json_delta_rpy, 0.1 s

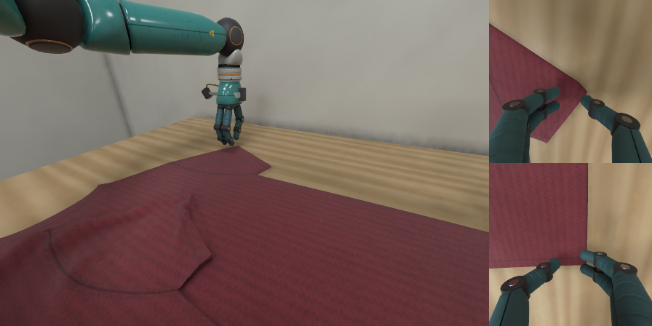R 474 -230 48, 0 0 -100, 100 0 0, 29, tips 0 -24 145, 12 22 146, -12 22 146. L 601 279 41, -1 -1 -100, 100 1 -1, 30, tips 0 24 146, 12 -23 146, -12 -23 146. Base. Head 26 29. Camera 187 40 217, 79 38 -48, 43 -90 0

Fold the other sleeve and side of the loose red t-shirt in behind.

{"right": {"position": {"x": 0.0, "y": -0.1, "z": -3.9}}, "left": {"position": {"x": -1.5, "y": 0.6, "z": -4.3}, "rotation": {"roll": -0.1, "pitch": 0.2, "yaw": 0.3}}}
